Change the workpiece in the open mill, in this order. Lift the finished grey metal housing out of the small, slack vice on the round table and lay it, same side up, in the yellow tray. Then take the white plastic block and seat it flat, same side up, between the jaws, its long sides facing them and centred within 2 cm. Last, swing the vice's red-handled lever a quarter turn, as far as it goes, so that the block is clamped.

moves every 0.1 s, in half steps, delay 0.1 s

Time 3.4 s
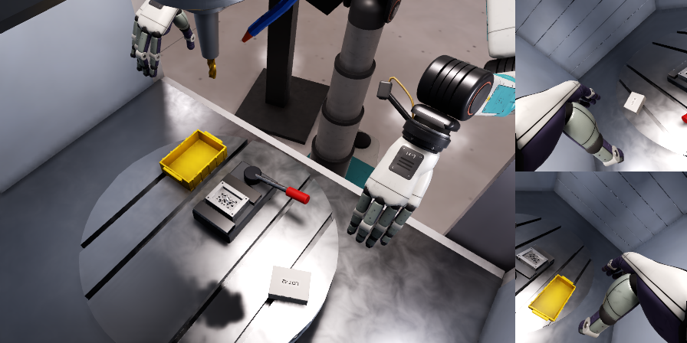C554 R460623411500600500440500420093t515490622i521603619m504605623r487605619l472601598e460601509 L552634331500600500560500580093t515510622i521397619m504395623r487394619l472398598e628621393

hold
R504514494t500504500i500497501m500496500r500496500l500498501
R512536482t500507500i500494502m500493500r500493500l500495503
R520554468t500510500i500491503m500490500r500490500l500493504
R530566452t500505500i500497501m500499500r500495500l500496502
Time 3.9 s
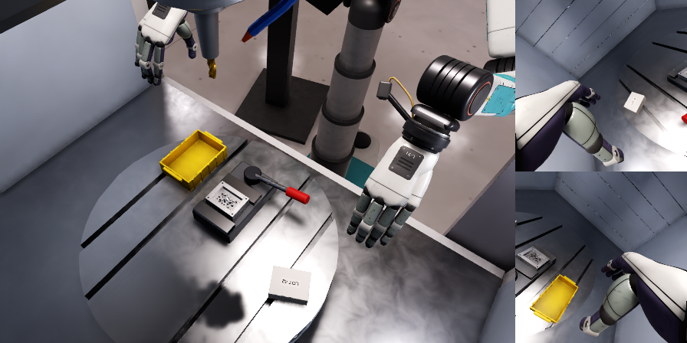C554 R462628409500600500440500420089t515495622i521599620m504600623r488600620l472598600e461603507 L552635331500600500560500580093t515510622i521397619m504395623r487394619l472398598e627621393

R536570440t500510501i500496501m500497500r500495500l501496502
R540566434t500501500i500499500r500500499l500499500
R542558430t500503500i500495501m500495500r500497500l500497501
R544554428i500497501m500495500 L502498502
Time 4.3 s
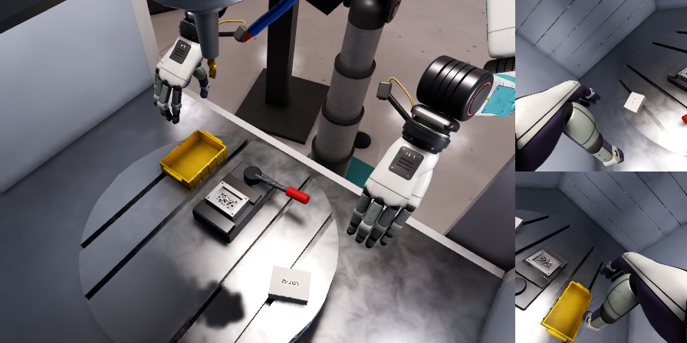C554 R469643395500600500440500420078t515502623i521594622m504596623r488595619l472594602e468611497 L552635331500600500560500580093t515510622i521397619m504395623r487394619l472398598e627621393

R544552426t501513499i500493501m500495500
R546552426t500499500i500499500m500499500l500502499
R546550426t500498500m500499500r500499500l501499501e544508432 L500500500
R544550426l501498501
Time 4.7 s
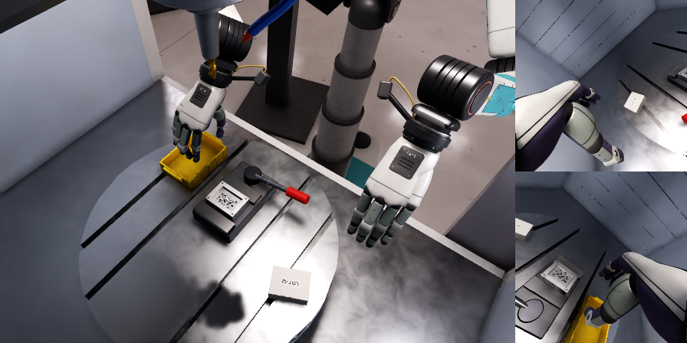C554 R479655378500600501440501420069t515507622i521590622m504592623r488593620l472593603e478616481 L552634331500600500560500580093t515510622i521397619m504395623r487394619l472398598e628621393

R540554430l500498501
R538562438l500501500
R526564458
R512564480
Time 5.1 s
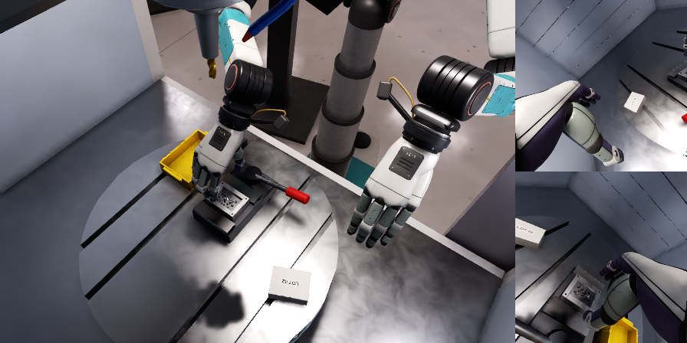C554 R488668364500600501440501420072t515504622i521591622m504591623r488592620l472591603e489617467 L552635331500600500560500580093t515510622i521397619m504395623r487394619l472398598e628621393

R502556496
R498542500
R500524502
R500508502
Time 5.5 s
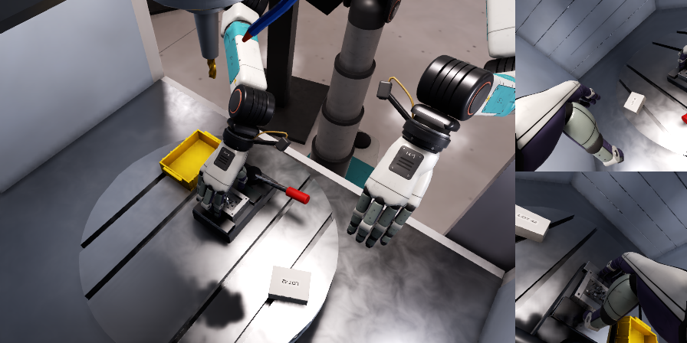C554 R489679362500600500440500420072t515504622i521591622m504591623r488592620l472592603e495619464 L552635331500600500560500580093t515510622i521397619m504395623r487394619l472398598e628621393

hold
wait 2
R500500500i500498501
R500502500t500504500i500490501m500496500r500497500l500497501 Lt500496500i500503501m500504500r500504500l500502501
Rt500507500m500493500r500493500l500494502 Lt500493500i500506502m500507500r500507500l500505503
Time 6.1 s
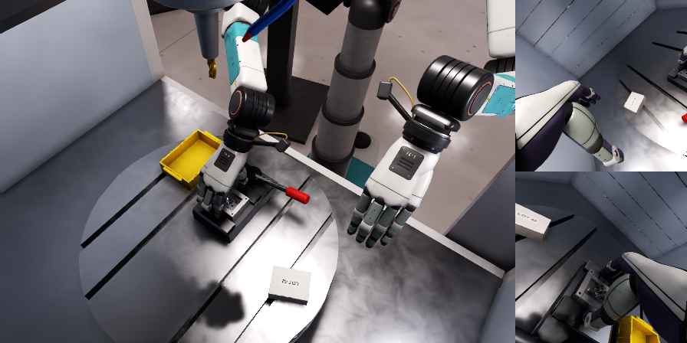C554 R489680362500600500440500420073t515503622i521591622m504591623r488592620l472592603e496619464 L552635331500600500560500580093t515510622i521397619m504395623r487394619l472398598e628621393

Rt500511500i500494500m500490500r500491500l500491503 Lt500490500i500509503m500510500r500510500l500507504
Rt500511500i500502500m500495500r500495500l500493502 Lt500495500i500503501m500501500r500505500l500504502
Rm500495500r500496500l500499500 Lt500491501i500504501m500503500r500505500l500504502
Rt500505500i500495500m500499500r500494500l500498500 Lt500499500i500501500r500501500l500501500
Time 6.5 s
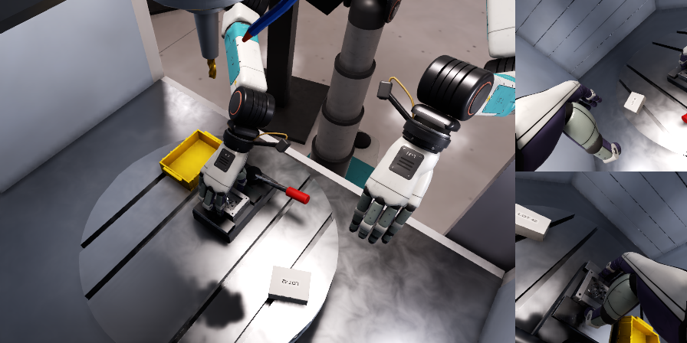C554 R489680362500600500440500420059t515509622i521583623m504583623r488584620l472584606e496619464 L552634331500600500560500580082t515501622i521404621m504403623r488404620l472405602e628621393

Rt501517498i499486500m500494499l500497501 Lt500497500i500505501m500505500r500503500l500503501
Rt502529494i499481499m500490498 Lt500500499i500501500m500500499r500503500
Rt502531493r500496499 Lt500485499i500507501m500506500
R500498502t502533492i500481498m500488498r500495499l500497501 L498502500t500501500i500501500m500501500r500501500l500497499
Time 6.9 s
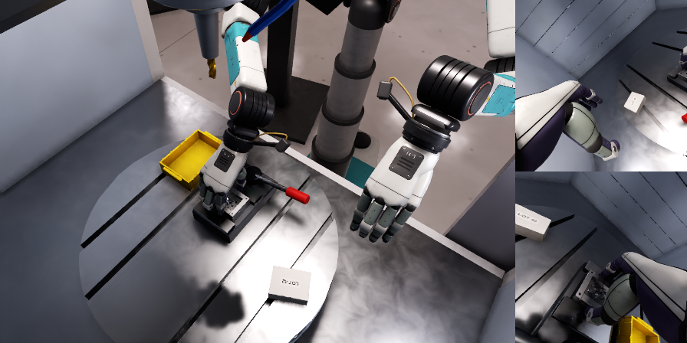C554 R489680362500600500440500420055t515511622i521581623m504581623r487581620l472581607e496619464 L552635331500600500560500580076t515497622i521407622m504406623r488407620l472408603e628621393

R498476502l500496501 L482520494500494500500t500502500m500502500l501500500
R494452508t501531492 L464542486500488500500
R478444530t501529492i500483498m501490498e456494532 L448560480500482500500m500501500l500502501
R462452558t500527493i500485498m501491498r500497500e444498556 L438570476498476500500
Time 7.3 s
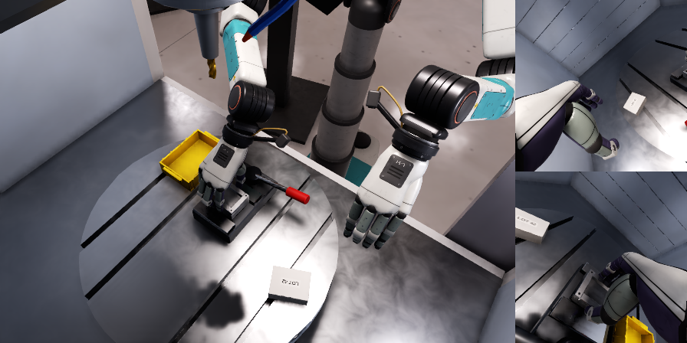C554 R488675363500600500440500420054t516511623i521581623m504581623r487581619l472577607e494619465 L548640329500600500557500582073t515496622i521409622m504408623r488408620l472408603e623622394

R450472576t499524495i500486499e444504574 L434576476498470500500
R444490584t499520496i500487499m500492499e450504582 L432578474498468500500
R442498586t498515497i500489499m500494499r501497500e454500586 L434580474498468500500
R444498582t498513497i500491499r501498500e458496582 L436580474498470502500
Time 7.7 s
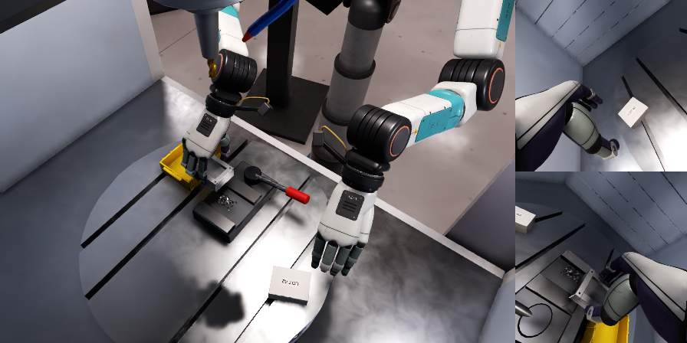C554 R478669378500600500440500420055t516512623i521581623m504581623r487581619l472576607e482620481 L534656323501600501538499592073t515496622i521408622m504409623r488408620l472408603e607625396

R450504576t498510498i500492500m500495499e466494576 L448580480498476502500
R458512566t498509498i499493500r500499500e476494564 L462578486498480500500
R474526542t498507498e490500540 L480566492
R488534520t498508498e502506516 L494550498
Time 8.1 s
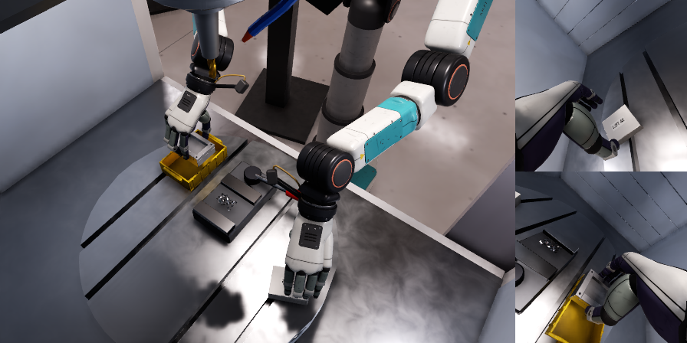C554 R467671395500600500440500420055t515511623i521582623m504582623r488582620l472576607e475619498 L522674319500600501520499598073t515496622i521408622m504409623r488408620l472408603e589622398

R496522508t499510498i500492500m500494499e504504504 L502528498
R500504502t499511498i500491500 L502508500500498502500
Rt499512498m501493499
Rr500498500
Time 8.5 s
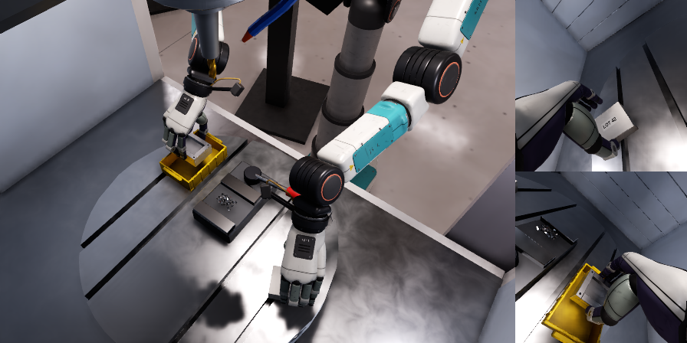C554 R465676397500600500440500420055t515511623i521582623m504582623r488582620l472576607e475619500 L521681318500600500518500598073t515496622i521408622m504409623r488408620l472408603e586621398

Rt499514498i500490500 L500498500
Rt499514497m500493499
R502496500t499515497
Rt500517497i500489499m500492499r500497500
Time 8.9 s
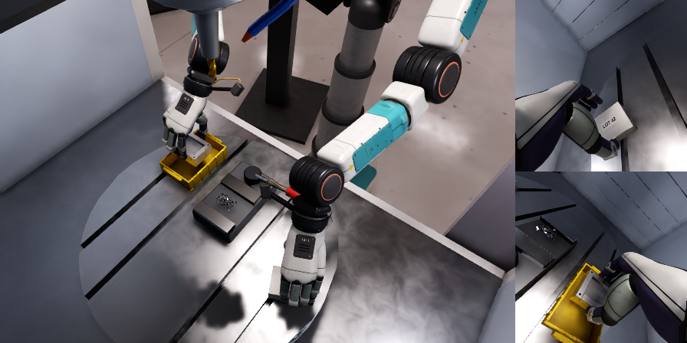C554 R465676397500600500440500420055t515511623i521581623m504582623r488582620l472576607e475619500 L521681318500600500518500598073t515496622i521408622m504409623r488408620l472408603e586621398

R502496500t500519496i500488499
hold
Rt500518497
Rt500516497i500490500m500493499
R502506500t500514498i500491500r500498500 L500504500
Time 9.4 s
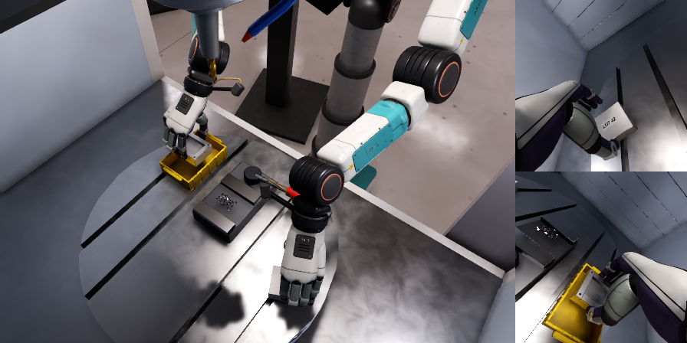C554 R465676397500600500440500420055t515511623i521581623m504582623r488582620l472576607e475620500 L521681318500600500518500598073t515496622i521408622m504409623r488408620l472408603e586621398

R502526500500502500500t500513498m500494499 L500516500500502500500
R504540500m500493499 L500522500
R502540500t500516497i499490499 L502522502
R502532500 L502518502
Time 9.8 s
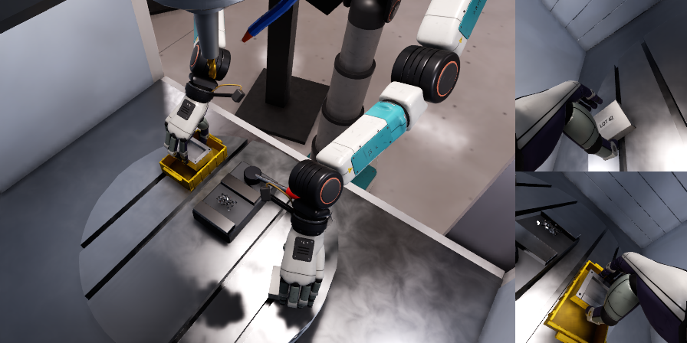C554 R466681397500600500439500421055t515511623i521581623m504582623r488582620l472576607e477621499 L521685318500600500519500598073t515496622i521408622m504409623r488408620l472408603e585620398

R500522500 L502516500
R502510500t500515497 L500510500
R500502502t500513498i500491500
Rt500512498i500492500m500494499
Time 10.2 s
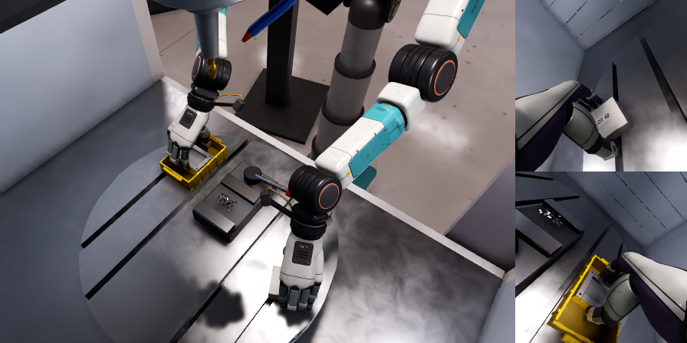C554 R466687397500600500439500421055t515511623i521581623m504582623r488582620l472576607e479623498 L521688318500600500519500598073t515496622i521408622m504409623r488408620l472408603e584620398

Rt500511498
hold
hold
Rt499511498 L502498500
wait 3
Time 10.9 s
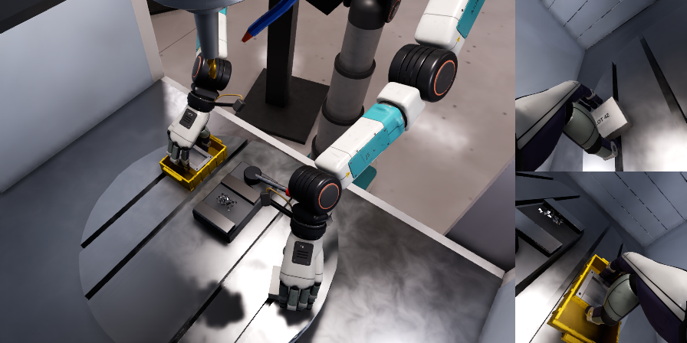C554 R466687397500600500439500421055t515511623i521581623m504582623r488582620l472576607e479623498 L521688318500600500519500598073t515496622i521408622m504409623r488408620l472408603e584620398

R500500500t499506499i500496500m500497499r500499500 Lt500497500i500510501m500504500r500503500l500503501
Rt499500500i500501500m500501500r500501500 L502500502t500493500i500512501m500507500r500506500l501506502
R502500500t500499500l500501500 Lt500490500m500510500r500509500l501508503
Rt500499500r500501500 Lt500491500i500502500m500505500r500509500l500507502
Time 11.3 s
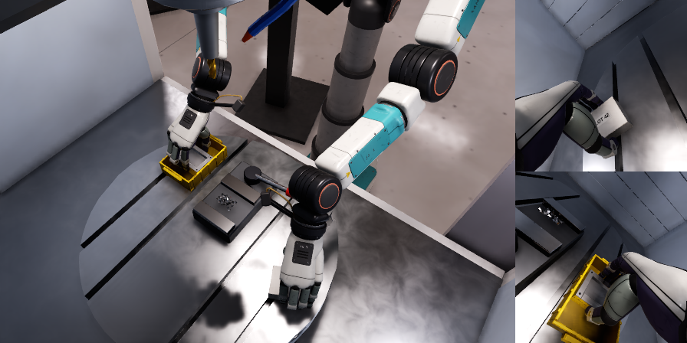C554 R465687397500600500439500421058t515510623i521583623m504583623r488583620l472576607e479623498 L521688318500600500519500598062t515492622i521417623m504414623r488412620l472412605e584620398

Rt500499500i500501500m500501500r500501500l500502500 Lt500497500m500505500r500504500l500502501
R500496502t500499500r500502500l500502500 Li500505500m500501500r500505500l500503501
R502478502t500495499i500505500m500505500r500505500l500505499 Lt501485498i499513499m500505499r500502500l500504501
R500456502t500494499i500507500m500507500r500508500l500511497 Lt502471494i499519498m500508498r500504500
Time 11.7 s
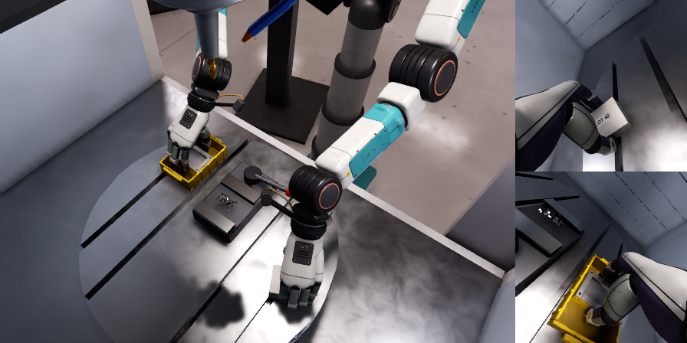C554 R466686397500600500439500421060t515509623i521584623m504584623r487584620l472578607e479623498 L521688318500600500519500598057t515490622i521418623m504418623r488418620l472418606e584620398

R500436500500496500500i500506499m500507499l501510497e474478506 Lt502470493i499518498
R502422502500492500500m500504500l500508497e466470508 L500494500t502470493i500521498m500511499l500502500
R508420514500486500500l500505498 L500472500t501473494i500520498m500510499r500504499l500505501
R518428530500480500500 L500446500t500476495i500518499r500503499
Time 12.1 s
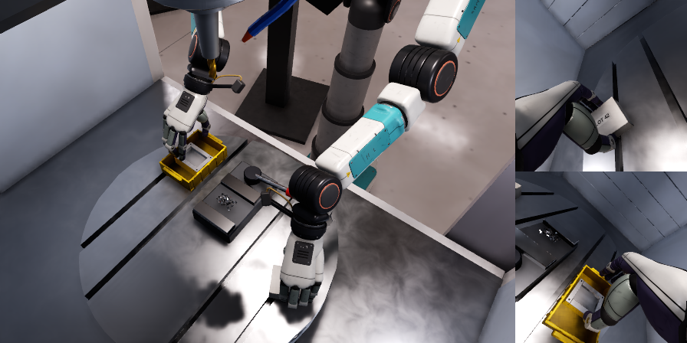C554 R466672398500600500443500418073t515503622i521591622m504591623r487591620l472590604e474619500 L521687318500600501519499598054t516488622i521419623m504419623r487418620l472422607e584620398

R526452546500480500500 L498420504498504500500t500478496i500516499m500508499
R530474552502482500500 L490408514500508500500t499481496i500514499m500507499
R530488548502486498500 L470430540500514500500t499483497i500513499m500506499e512506502
R522492536500490498500 L450462564500520500500t499484497r500502500e510506502
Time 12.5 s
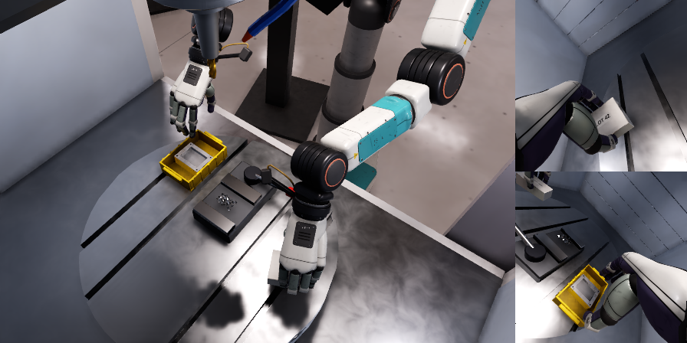C554 R472662407499600500455500411073t515503622i521591622m504592623r487591620l472592603e469614510 L519671321500600500523500597055t515489623i521419623m504419623r487419619l472426608e589622398

R512498522 L440486578500524500500t499485497i500512499e502510510
L438496582500524500500t499486497m501505499e492512518
L438500584502526500500t499487497i500511499r500501500
L438498582502526500500t499488497
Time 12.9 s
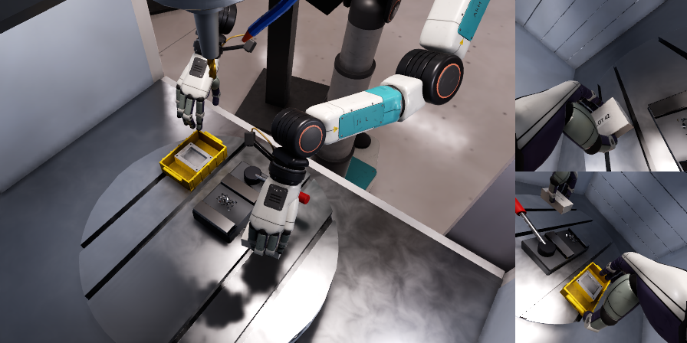C554 R474662411500600500458500409073t515503622i521591622m504592623r487591620l472592603e468612515 L506668338500600500540500592055t515489623i521419623m504419623r487418619l472426608e589624401

L438496582500526500500t499489498i499510500
L440498580500524500500t499490498
L446506572500520500500
L456514558500514500500t499488497i500511499
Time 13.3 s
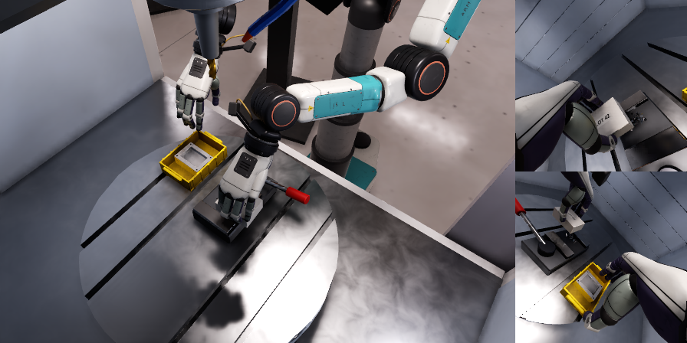C554 R474662411500600500458500409073t515503622i521591622m504592623r487591620l472592603e468612515 L493668356500600500557500582055t515489623i521419623m504418623r487418619l472426608e584626406

R502498500 L472524538500508500500t500483497i500514499m500507499r501502500
L486530520502504502500t500482496r501503500
L496520506t500483497
L500504502t500484497i499513499r500502500
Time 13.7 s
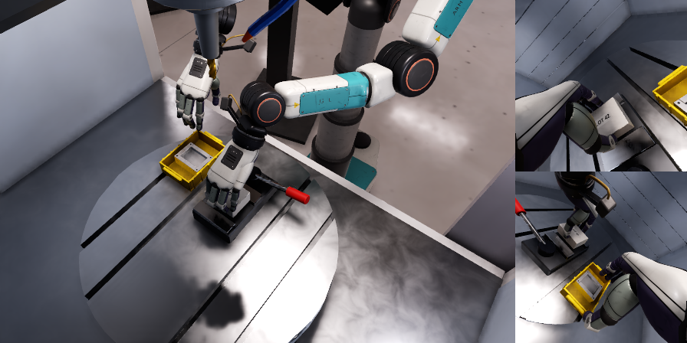C554 R474662411500600500457500409073t515503622i521591622m504592623r487591620l472592603e468612515 L488674363500600500561500579055t515489623i521419623m504419623r488418619l472426608e581627410

Lt500485497m500506499
Li500512499
Lt499486497
Lt499487497i500511499
L500500500
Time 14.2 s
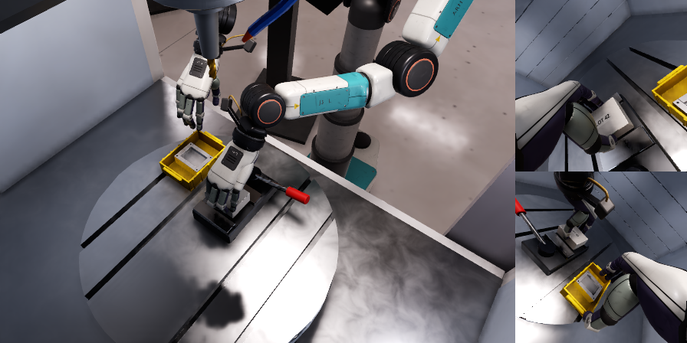C554 R474662411500600500457500409073t515503622i521591622m504592623r487591620l472592603e468612515 L488674363500600501561500579055t515489623i522419623m504419623r488418619l472426608e581628411

L500502500t499488498m500505500
L500506500498498500500t499489498i499510500r500501500
L500514500t499490498
L500518500t499491498i500509500m500505499
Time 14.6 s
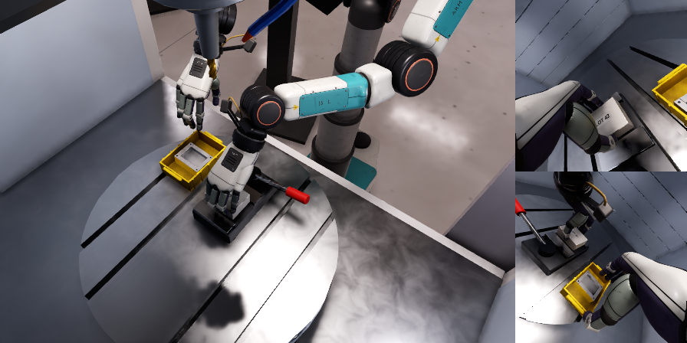C554 R474662411500600500457500409073t515503622i521591622m504592623r487591620l472592603e468612515 L487676363500600500561500580055t515489623i521419623m504418623r488418619l472426608e581628411

L500516500t499490498i500510499
L500510500t500487498i500512500m500506499
Li500512499r500502500
Li500511499
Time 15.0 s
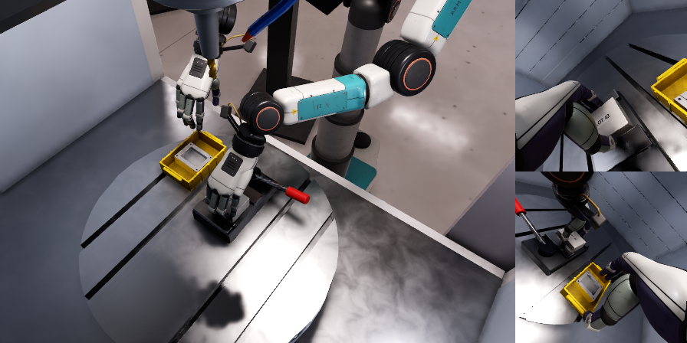C554 R474662411500600500457500409073t515503622i521591622m504592623r487591620l472592603e468612515 L487679363500600500560500580055t515489623i521419623m504418623r488418619l472426608e580628412

Lt500485497i499512499
Lm500506499
L502500502t500492499i500506500m500503500r500501500
L502502502t500501500i501500500m501500500r501500500
Lm500499500r500499500l500499500
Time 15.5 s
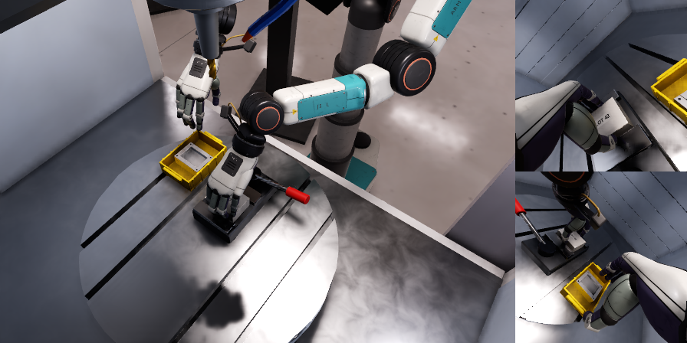C554 R474662411500600500457500409073t515503622i521591622m504592623r487591620l472592603e468612515 L487679363500600500560500580055t515489623i521419623m504418623r488418619l472426608e580628412

Lt500501500i500499500
L500500500t500501500m500499500r500499500l500498500
Lt500501500i500499500m500499500r500498500l500498500
L500484500t500505500i500496500m500495500r500495500l500495499
L500460500t500507499i500493500m500493500r500492500l500489497
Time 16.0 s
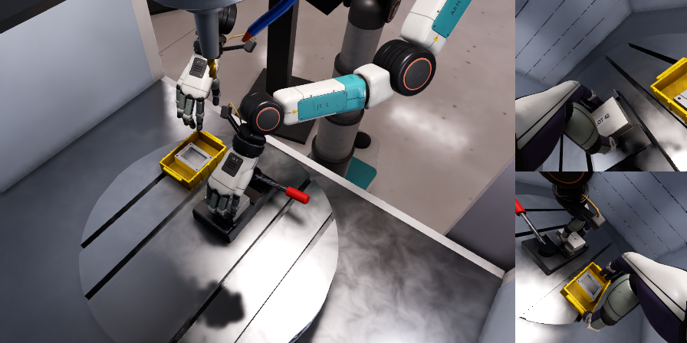C554 R474662411500600500457500409073t515503622i521591622m504592623r487591620l472592603e468612515 L487680363500600500560500580059t515491623i522417623m504416623r488416619l472424608e580628412

R510500492 L510438492i500493499m500493499r500493500l500485496
R528500476500498500500 L524426478t500502499e522492470
R546502460500496502500 L544438458m500498500e540486450
R562502446500494502500 L562464438t500499500i499499500e556482444
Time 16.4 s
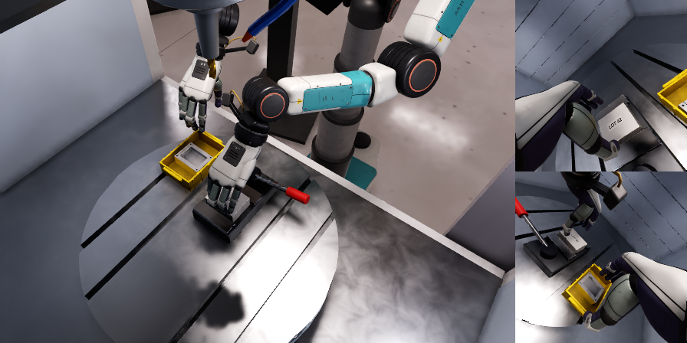C554 R477662409500600500458500409073t515503622i521591622m504592623r487591620l472592603e469614512 L490667361500600500560501580074t515498622i522409623m504409623r488408619l472410604e583627408

R570502438500494500500 L574482430e558488456
R572502438500492500500 L574486428e552496472
R576502440500492500500 L578488432e550496478
R576504440500492500500 L576486432
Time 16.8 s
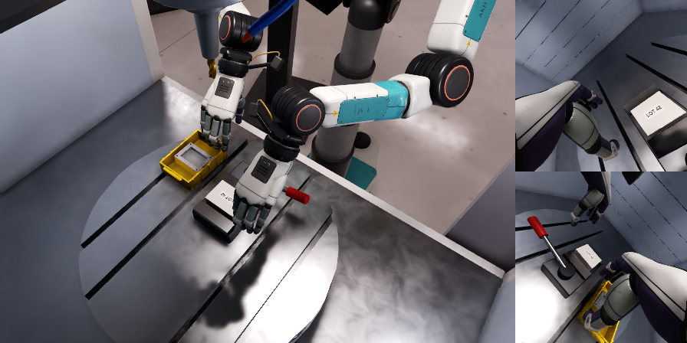C554 R491663395500600500463500407073t515503622i521591622m504592623r487591620l472592603e475619497 L505662346500600500560500580073t515497622i521409622m504408623r488408619l472408603e595625399

R572504438498492500500 L570488432
R570504438500492500500 L564492434
R570502438500492500500e542502430 L554490446
R572502440498494500500e544498432 L546490460
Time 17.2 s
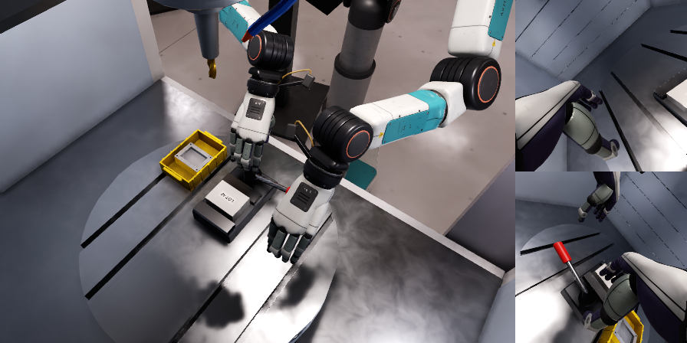C554 R507664381500600501469501405073t515503622i521591622m504592623r487591620l472592603e485622482 L520660330500600500561500580073t515497622i521408622m504408623r488408619l472408603e605622393

R568512442498494500500 L534492470
R560530448500494500500 L516498484
R542546464500496500500
R520554486
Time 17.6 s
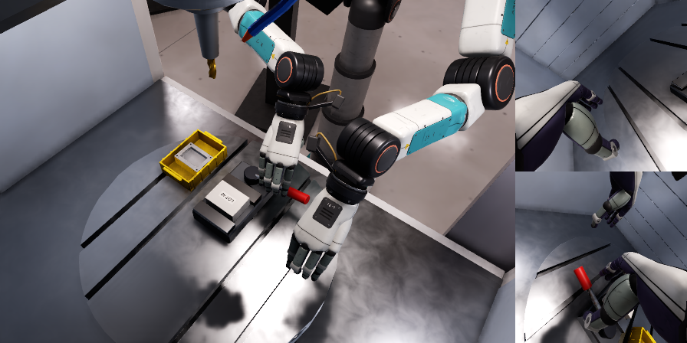C554 R522668368500600501473501404073t515503622i521591622m504592623r487592620l472592603e495622468 L527658324500600500560500580073t515497622i521408622m504408623r488408619l472408603e609620391

R510544506498498500500
R514520522498496500500
R518502534498488500500 L500498502
R518498540500476500500
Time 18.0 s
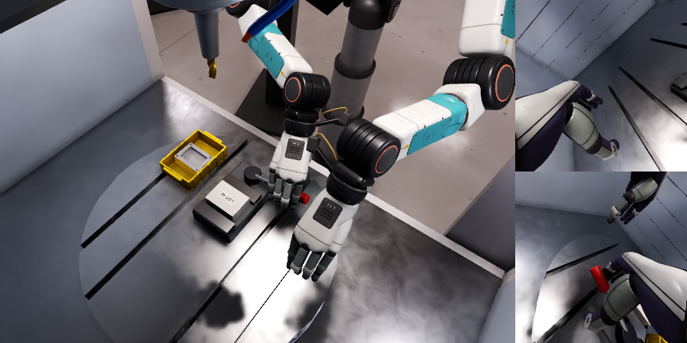C554 R526677368500600500475500403073t515503622i521591622m504592623r487592620l472592603e500625469 L527658324500600500560500580073t515497622i521408622m504408623r488408619l472408603e609620391

R520500546500466500500e462496532
R518500552500462500500i501496501e454492534
R512500556502462498500i501495501
R508500556502462498500i501494501
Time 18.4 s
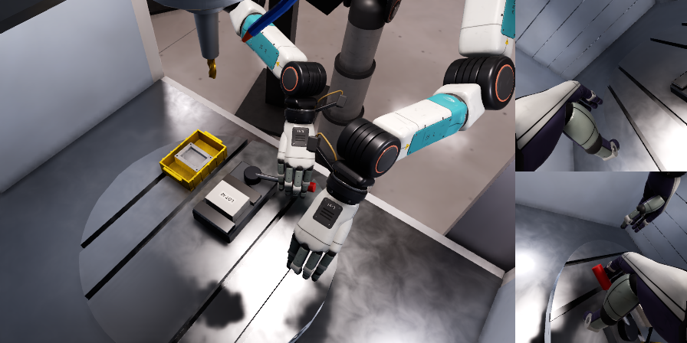C554 R530676377499600499498499400075t515503622i520595622m504592623r487592620l472592603e492625476 L527658324500600500560500580073t515497622i521408622m504408623r488408619l472408603e609620391

R502500556500460500500
R496500556500460500500i501493501
R490500556502460500500
R484500554502462500500i501493501
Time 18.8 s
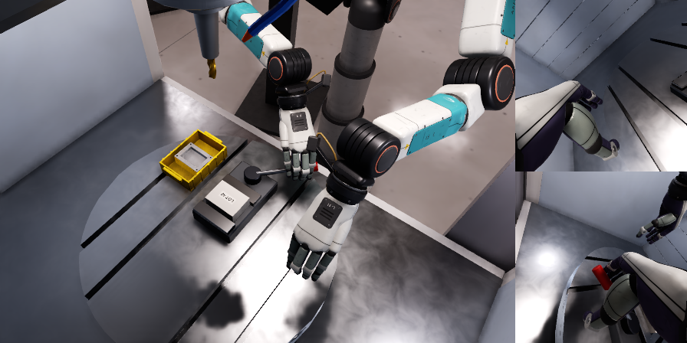C554 R530676389500600499527499404074t515503622i521593622m504592623r487592620l472592603e482621484 L527658324500600500560500580073t515497622i521408622m504408623r488408619l472408603e609620391

R478500552500462498500
R472500552500460498500
R468500548502460500500
R464500544502462500500i501494501
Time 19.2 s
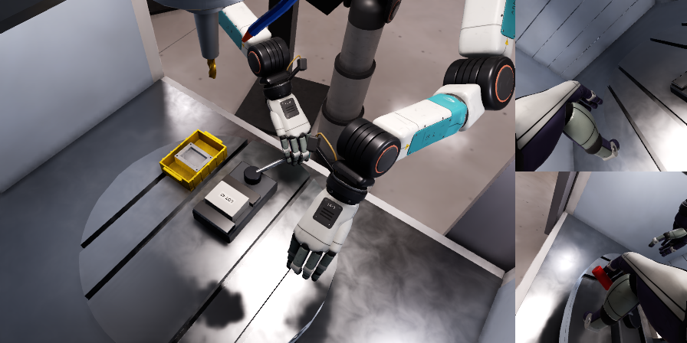C554 R526676400500600499553499416074t515503622i521592622m504592623r487592620l472592603e472614490 L527658324500600500560500580073t515497622i521408622m504408623r488408619l472408603e609620391

R462502540502464500500
R464502534500468500500
R466502526500476500500i500493501
R472502520502482502500i500492501 L500498500
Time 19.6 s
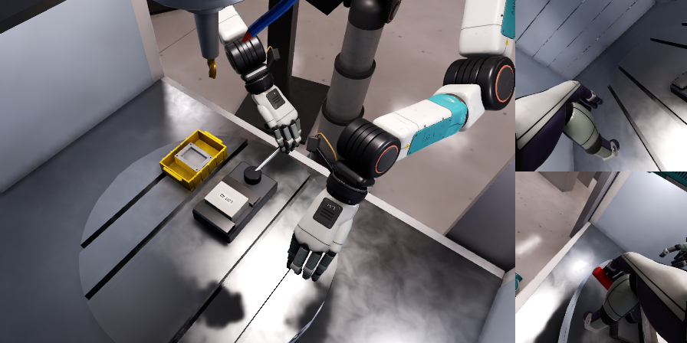C554 R518676408501600499574499433074t515503622i521592622m504592623r487592620l472592603e465606493 L527658324500600500560500580073t515497622i521408622m504408623r488408619l472408603e609620391

R480502514502488502500i500491501e490484500
Ri500489501e494490498
R492502504i500488501
R492502506i500486501 L500498504
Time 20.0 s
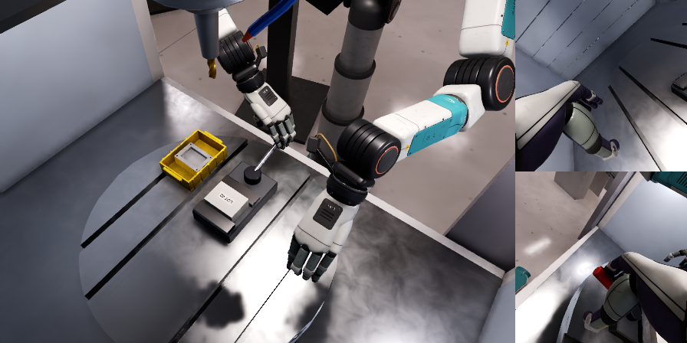C554 R515676410501600500580499440074t515503622i521592622m504592623r487592620l472592603e463604494 L527658323500600500560500580073t515497622i521408622m504408623r488408619l472408603e609620391

R492502506i500485501 L500498504
R492502508 L500498506
R492502506 L502498502
hold
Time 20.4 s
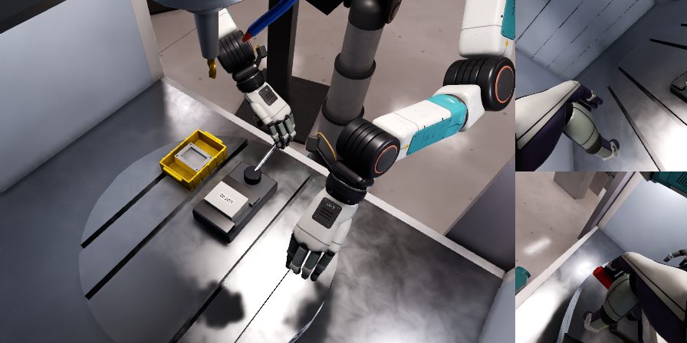C554 R515676410500600500579499439074t515503622i521592622m504592623r487592620l472592603e463604494 L527658324500600500561500580073t515497622i521408622m504408623r488408619l472408603e609620391

R492502506m501499499
R494500504i500485501m501500499r500501499l500501500 L500498500
R500480500t500496500i500489501m501504499r500505500l500503499
R506456496t500493500i500493501m500508500r500508500l500506497
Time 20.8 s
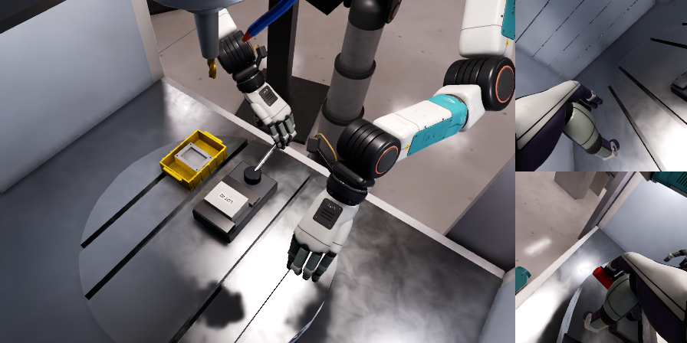C554 R515676410500600500580500440073t515503622i521591622m504592623r487592620l472592603e464604494 L527658324500600500560500580073t515497622i521408622m504408623r488408619l472408603e609620391

R500428498t500490500i500497500m500510500r500509500l500507496
R492412502t500490500i500507499m499509501r500509500l500507496
R482414510i500516497
R476426518i500516497
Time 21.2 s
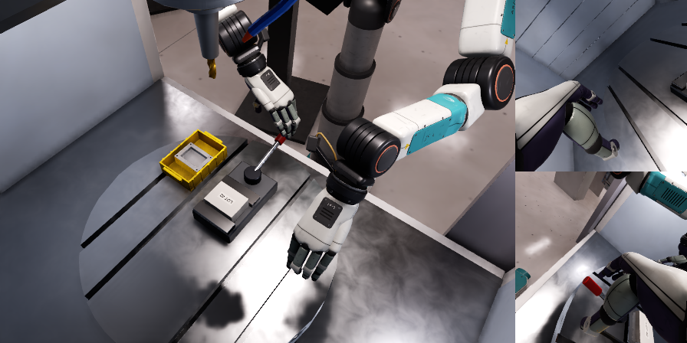C554 R515662410500600500580500439086t515493622i521587622m504602623r487603620l472600599e460598494 L527658324500600500560500580073t515497622i521408622m504408623r488408619l472408603e609620391

R476440518i500511497m500501500
R482456514
R490476508 L502500500
hold
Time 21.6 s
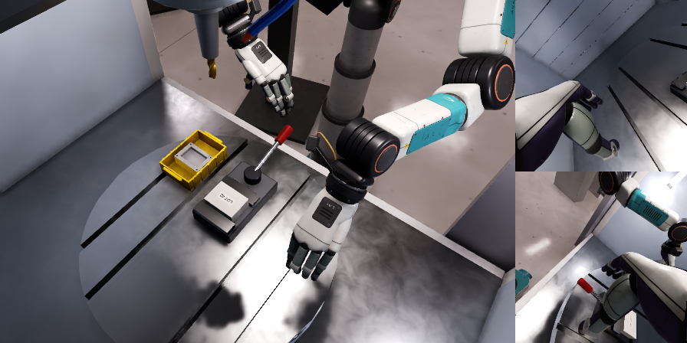C554 R510649414500600500580500439093t515490622i521603619m504605623r487606620l472602598e456591499 L527658324500600500560500580073t515497622i521408622m504408623r488408619l472408603e609620391

hold
hold
hold
hold
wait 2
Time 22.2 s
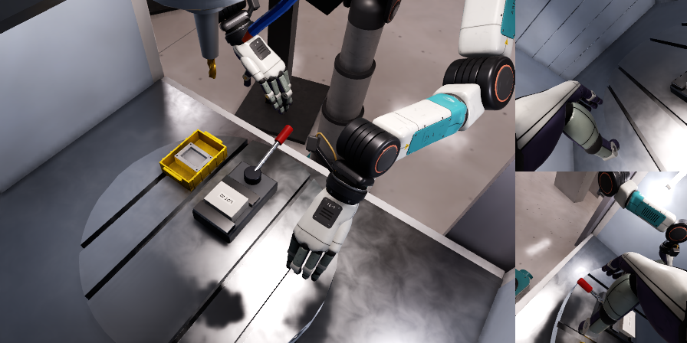C554 R510648414500600500580500439093t515490622i521603619m504605623r487606620l472602598e456591500 L527658324500600500560500580073t515497622i521408622m504408623r488408619l472408603e609620391

hold
hold
hold
L500498500
